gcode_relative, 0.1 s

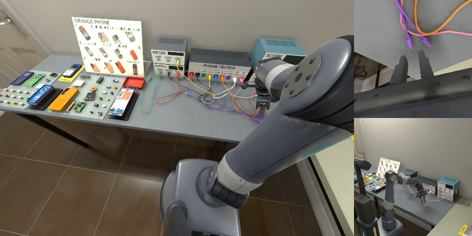R 391 -202 890, -16 -40 -90, 93 -36 0, 23. Base. Camera 9 162 1355, 53 7 -84, 13 -99 0

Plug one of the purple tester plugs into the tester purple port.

G91 G1 X-1.6 Y-1.7 Z-11.0 A0.0 B0.0 C-1.1 S23.5
